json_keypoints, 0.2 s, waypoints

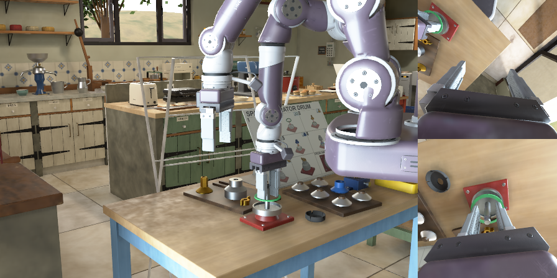R 318 -60 924, -1 -1 -100, 52 86 -1, 36. L 381 164 1111, 0 0 -100, 0 100 0, 94. Base. Camera 22 1088 1315, 37 -91 -20, -93 -38 -1
{"right": {"points": [319.1, -59.3, 1044.0, 303.6, -84.2, 924.3, 332.5, -36.0, 923.7]}, "left": {"points": [381.6, 164.0, 1231.2, 381.5, 220.9, 1111.2, 381.4, 106.9, 1111.3]}, "base": [0.0, 0.0, 0.000]}

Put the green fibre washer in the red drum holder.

{"right": {"points": [317.8, -59.3, 1032.7, 301.9, -85.6, 912.9, 332.8, -34.2, 912.5]}, "left": {"points": [380.6, 164.1, 1231.5, 380.5, 221.0, 1111.5, 380.5, 107.0, 1111.6]}, "base": [0.0, 0.1, 0.000]}
